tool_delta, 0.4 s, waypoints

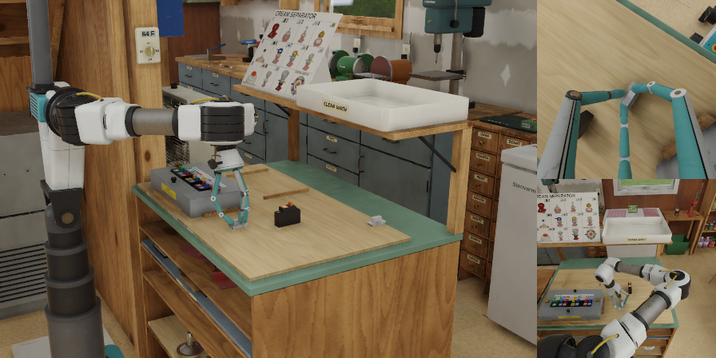R -93 653 1703, 16 95 -26, -50 31 81, 20, tips 0 -10 196, 19 6 198, -20 6 199. Base. Camera 1558, 0 30 95, 100 1 0

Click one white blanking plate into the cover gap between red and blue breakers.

R499497490500500500485t500500500i487497497m513498496 B500500500
